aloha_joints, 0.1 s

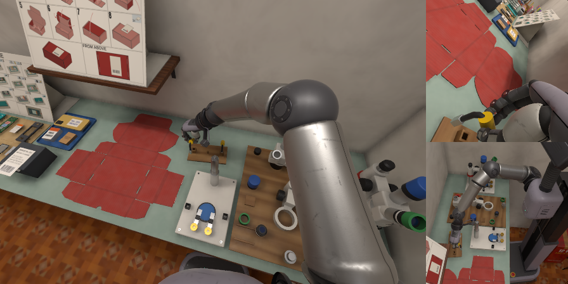R joints 117 -8 26 78 29 -21 -81, 528 122 128, 0 1 -100, 34 94 1, 13, tips 12 25 105, 19 51 105, 5 50 106, -9 36 48. Torso joints 819. Base. Camera 124 6 683, 59 5 -81, 8 -100 0
[2.040, -0.132, 0.462, 1.354, 0.510, -0.361, -1.415, 0.16, 0.012, 0.025, 0.105, 0.019, 0.051, 0.105, 0.005, 0.050, 0.106, -0.009, 0.036, 0.048, 0.819, 0.000, 0.000, 0.000]

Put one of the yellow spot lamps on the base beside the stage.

[2.172, -0.105, 0.513, 1.644, 0.611, -0.081, -1.315, 0.00, 0.013, 0.034, 0.102, 0.019, 0.048, 0.104, 0.005, 0.046, 0.104, -0.009, 0.036, 0.048, 0.819, 0.000, 0.000, 0.000]
